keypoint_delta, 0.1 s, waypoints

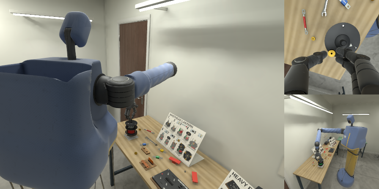R -89 742 1469, 0 100 0, -64 0 -76, 26, tips 0 -25 177, 15 23 178, -15 24 178. Base. Camera 1780, 1 32 95, 100 -3 0

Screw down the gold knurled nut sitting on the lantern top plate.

R500500500482500514517500486t500501500i500499500m500500500 B500500500
